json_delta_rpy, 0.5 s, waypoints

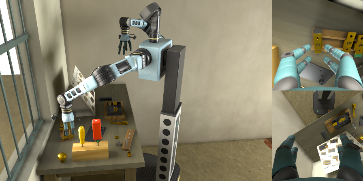R 324 -127 423, 0 0 -100, 0 100 0, 112, tips 19 -66 131, 19 66 131, -19 66 131, -19 -66 131. L 399 515 58, 0 0 -100, 71 -71 0, 33, tips 19 25 131, 19 -25 131, -19 -25 131, -19 24 131. Base. Camera -387 1404 830, 34 -85 -40, -92 -38 2

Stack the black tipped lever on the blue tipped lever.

{"right": {"position": {"x": 0.2, "y": 0.1, "z": -0.1}, "rotation": {"roll": 0.1, "pitch": -0.1, "yaw": 0.0}}, "left": {"position": {"x": 1.7, "y": -1.4, "z": -34.1}, "rotation": {"roll": -0.1, "pitch": -0.4, "yaw": 0.0}, "grip": 0.24, "thumb": {"thumb_x": 0.0, "thumb_y": -5.0, "thumb_z": 0.0}, "index": {"index_x": 0.0, "index_y": 5.0, "index_z": 0.0}, "middle": {"middle_x": 0.0, "middle_y": 5.0, "middle_z": 0.0}, "ring": {"ring_x": 0.0, "ring_y": -4.0, "ring_z": 0.0}}, "base": {"forward": -0.3, "left": 0.0, "turn_left": 0.0}}
